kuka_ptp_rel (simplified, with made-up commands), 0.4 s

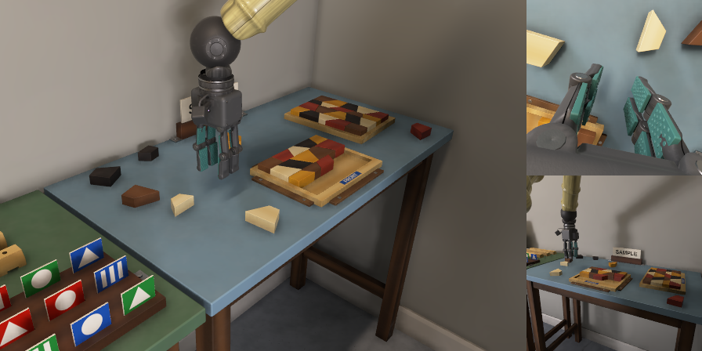R joints 140 14 17 99 -30 -49 -46, 770 -192 83, -1 -1 -100, 95 -31 -1, 40. Torso joints 476. Camera 440 600 530, 25 -84 -48, -95 -31 4

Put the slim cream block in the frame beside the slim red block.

PTP_REL {A1 -5.48, A2 -3.84, A3 3.22, A4 -7.99, A5 1.36, A6 -2.19, A7 -0.34}
SET_torso({t1 -1.4})
